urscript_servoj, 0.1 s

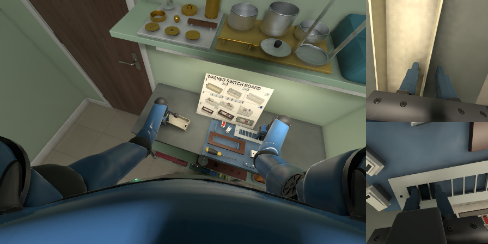R joints 39 23 56 2 -80 159, 457 -512 873, 1 3 -100, 31 95 3, 34. L joints -9 25 52 0 -77 73, 562 137 869, 0 -1 -100, -90 43 0, 34. Torso joints 845. Base. Camera 92 4 1752, 47 1 -88, 2 -100 0
servoj([0.6811, 0.4087, 0.9738, 0.0296, -1.3928, 2.7706]) # right
rq_move(162) # right
servoj([-0.1610, 0.4388, 0.9129, 0.0062, -1.3523, 1.2827]) # left
rq_move(162) # left
set_torso([0.845])
set_base([0.000, 0.000, 0.0000])

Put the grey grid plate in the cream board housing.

servoj([0.6837, 0.4137, 0.9482, 0.0327, -1.3806, 2.7668]) # right
servoj([-0.1637, 0.4414, 0.9109, 0.0049, -1.3534, 1.2858]) # left
set_base([0.000, 0.000, -0.0003])
